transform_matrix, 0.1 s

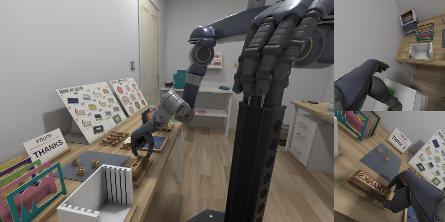R 420 -144 50, 0 0 -100, 70 -72 0, 18, tips 16 23 124, 15 70 126, 6 43 74, -10 40 66, -22 39 59. L 395 262 359, 0 0 -100, -100 0 0, 96, tips 15 12 123, 21 -106 124, 4 -106 125, -13 -107 122, -28 -104 102. Base. Camera 666 400 384, -53 -81 -26, -84 55 2
right matrix: 0.717 0.697 -0.005 0.420 0.697 -0.717 0.001 -0.144 -0.003 -0.004 -1.000 0.050; gripper: 0.018; thumb: 0.016 0.023 0.124; index: 0.015 0.070 0.126; middle: 0.006 0.043 0.074; ring: -0.010 0.040 0.066; little: -0.022 0.039 0.059
left matrix: 0.000 -1.000 -0.004 0.395 -1.000 0.000 -0.002 0.262 0.002 0.004 -1.000 0.359; gripper: 0.096; thumb: 0.015 0.012 0.123; index: 0.021 -0.106 0.124; middle: 0.004 -0.106 0.125; ring: -0.013 -0.107 0.122; little: -0.028 -0.104 0.102
base: 0.000 0.000 0.000

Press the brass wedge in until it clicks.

right matrix: 0.717 0.698 -0.006 0.420 0.698 -0.717 0.003 -0.143 -0.002 -0.006 -1.000 0.049; gripper: 0.019; thumb: 0.015 0.023 0.124; index: 0.015 0.071 0.126; little: -0.021 0.039 0.059
left matrix: 0.000 -1.000 -0.005 0.395 -1.000 0.000 -0.002 0.262 0.002 0.005 -1.000 0.359
